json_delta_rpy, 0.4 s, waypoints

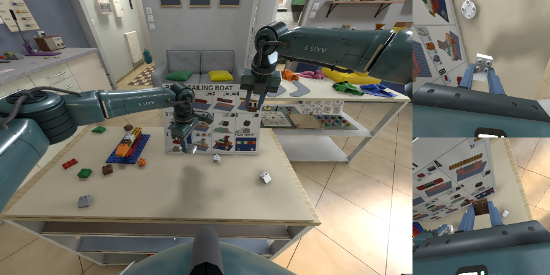R 594 -167 251, 21 -4 -98, -24 -97 -1, 30. L 533 73 107, -1 0 -100, -93 37 1, 30. Base. Head 0 40. Camera 114 0 505, 76 0 -64, 0 -100 0

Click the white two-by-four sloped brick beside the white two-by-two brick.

{"right": {"position": {"x": 0.1, "y": -0.1, "z": -0.1}, "grip": 0.00}, "left": {"position": {"x": 2.8, "y": 12.9, "z": 15.9}, "rotation": {"roll": -0.2, "pitch": -0.1, "yaw": -26.8}, "grip": 0.00}, "base": {"forward": -0.1, "left": 0.0, "turn_left": 0.0}, "head": {"pan": -0.1, "tilt": 0.1}}
